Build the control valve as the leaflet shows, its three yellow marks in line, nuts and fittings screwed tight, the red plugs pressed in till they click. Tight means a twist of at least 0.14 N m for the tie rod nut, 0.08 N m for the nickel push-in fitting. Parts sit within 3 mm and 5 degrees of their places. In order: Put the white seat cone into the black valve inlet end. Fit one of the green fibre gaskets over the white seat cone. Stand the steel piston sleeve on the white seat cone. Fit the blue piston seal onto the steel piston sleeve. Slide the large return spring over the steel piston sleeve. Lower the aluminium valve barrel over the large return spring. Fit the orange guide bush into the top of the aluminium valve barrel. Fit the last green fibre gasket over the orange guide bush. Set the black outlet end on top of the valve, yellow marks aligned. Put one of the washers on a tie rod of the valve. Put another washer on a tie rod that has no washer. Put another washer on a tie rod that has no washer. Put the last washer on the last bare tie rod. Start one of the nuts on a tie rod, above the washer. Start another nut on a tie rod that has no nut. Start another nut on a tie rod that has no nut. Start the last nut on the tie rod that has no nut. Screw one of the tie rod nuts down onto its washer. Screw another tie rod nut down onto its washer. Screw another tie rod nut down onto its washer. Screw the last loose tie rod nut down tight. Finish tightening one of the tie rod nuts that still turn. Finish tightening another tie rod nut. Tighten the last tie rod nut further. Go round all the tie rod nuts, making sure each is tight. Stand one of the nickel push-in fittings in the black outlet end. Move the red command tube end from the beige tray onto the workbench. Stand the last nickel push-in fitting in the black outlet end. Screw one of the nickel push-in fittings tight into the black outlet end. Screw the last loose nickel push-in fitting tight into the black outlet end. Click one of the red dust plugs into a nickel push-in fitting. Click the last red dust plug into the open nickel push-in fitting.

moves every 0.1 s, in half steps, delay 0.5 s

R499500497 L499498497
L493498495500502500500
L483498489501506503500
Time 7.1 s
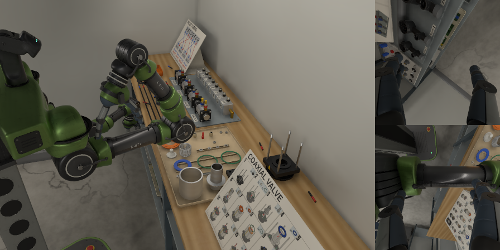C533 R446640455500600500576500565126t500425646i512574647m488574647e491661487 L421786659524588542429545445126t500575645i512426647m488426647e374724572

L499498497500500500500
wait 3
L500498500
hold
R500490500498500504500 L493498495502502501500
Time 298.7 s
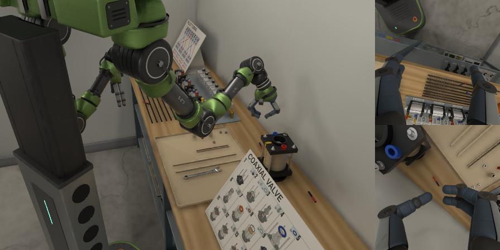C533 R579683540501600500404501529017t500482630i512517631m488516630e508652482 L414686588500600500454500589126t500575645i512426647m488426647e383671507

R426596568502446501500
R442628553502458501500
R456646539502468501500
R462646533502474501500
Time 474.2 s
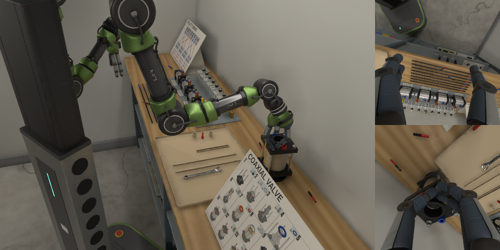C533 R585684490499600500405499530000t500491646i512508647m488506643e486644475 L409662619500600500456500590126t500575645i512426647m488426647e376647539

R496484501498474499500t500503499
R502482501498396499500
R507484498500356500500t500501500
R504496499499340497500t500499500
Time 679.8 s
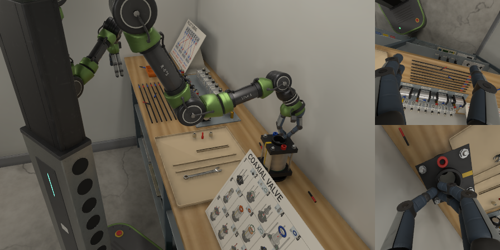C533 R600681504500600500401500513000t500491645i512508647m488507647e500638481 L409662619500600500456500590126t500575645i512426647m488426647e376647539

hold
R500498500
hold
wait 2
R511500542501498498500
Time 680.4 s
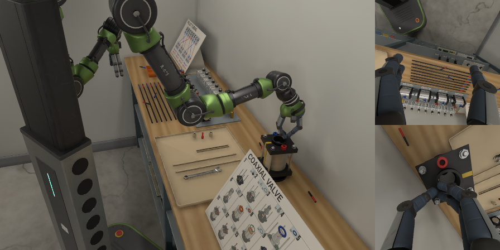C533 R599681504500600500401500513000t500491645i512508647m488507647e500638481 L409662619500600500456500590126t500575645i512426647m488426647e376647539

R520500577
R522498577
R514500551
R506506521
R500514506
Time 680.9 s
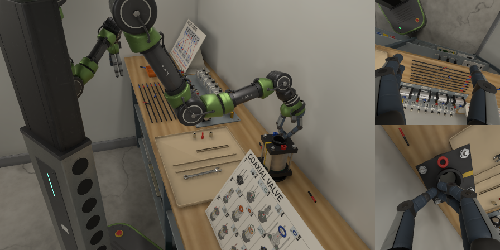C533 R600681504500600500401500513000t500491645i512508647m488507647e501638481 L409662619500600500456500590126t500575645i512426647m488426647e376647539

R498518499
R497522497500508500500
R499518496500550500500
R504512495500598500500
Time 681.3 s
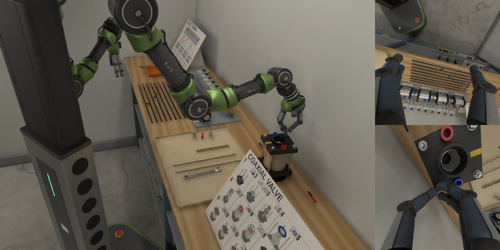C533 R603681514500600500401500512000t500491645i512508647m488507647e505635485 L409662619500600500456500590126t500575645i512426647m488426647e376647539

R503504492500636500500
R501502490498656499500
R499500491496664499500
R496498494496652499500i500502500m500499499
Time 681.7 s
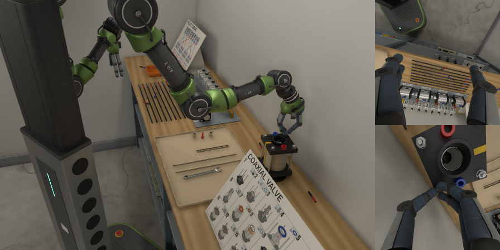C533 R603684515500600500401500512000t500491645i512508647m488507647e505635486 L409662619500600500456500590126t500575645i512426647m488426647e376647539

R496492499496570499500i500502501m500498499
R499486502496474499500
R504482501498396499500i500503502m500498500
R507482498501356498500i500499500m500501500
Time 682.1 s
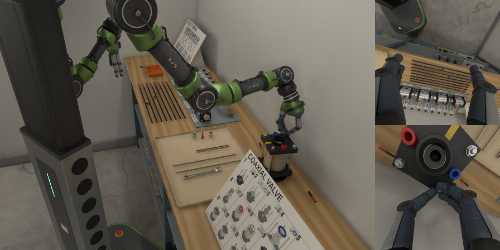C533 R603685514499600502431498573000t500491645i512507646m488509647e511630490 L409662619500600500456500590126t500575645i512426647m488426647e376647539

R507494498501340498500m500501501
R504508501499350496500i500495498
R499518504499432496500i500499499
R496518501499528496500
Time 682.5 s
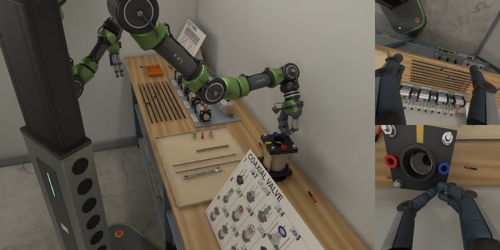C533 R603684514499600500458500591000t500491645i512509647m488507646e518624494 L410662619500600500456500590126t500575645i512426647m488426647e376647539

R495508496501606498500
R497504490501646498500i500503501
R496500492498662499500i500506503m500502501
R493498496496652499500i500509504m500504501
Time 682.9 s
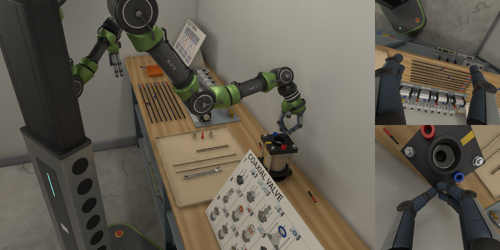C533 R604684514499600500406499534000t500491645i512507646m488508647e509632488 L409662619500600500456500590126t500575645i512426647m488426647e376647539

R494492500496572499500i500509505m500505502
R497486503496476499500i500511505m500506502
R503484503498396499500i500511505m500505502
R507486498501356498500i500509503m500500501
